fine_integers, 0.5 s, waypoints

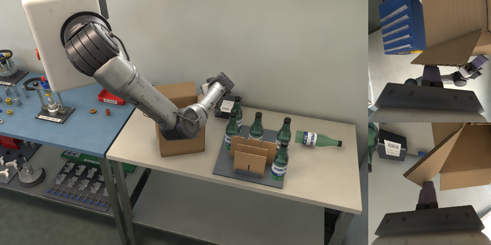R 509 82 1139, 2 71 -70, -100 3 0, 0. L 236 113 1137, 41 -71 -57, 91 33 24, 0. Base. Camera -27 -1029 2039, 27 71 -66, 93 -37 -3
50906,8160,113938,-17283,17702,7204,0,23573,11305,113699,13833,17292,-4181,0,0,0,0

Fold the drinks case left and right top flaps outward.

51724,7876,115124,-17302,17753,7151,0,22654,11476,115207,13847,17288,-4134,15,-28,10,-11
